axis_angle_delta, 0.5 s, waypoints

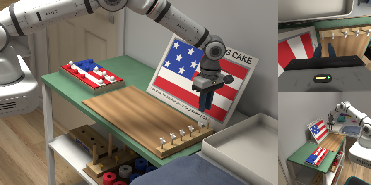R 697 -307 105, -1 1 -100, -98 -22 1, 22. Base. Camera -118 -1354 803, 42 79 -45, 89 -44 5

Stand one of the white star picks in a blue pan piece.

position: 1.0 -1.9 -1.3; rotation: -0.70 -0.71 -0.04 0.4
base: 0.0 0.0 0.0
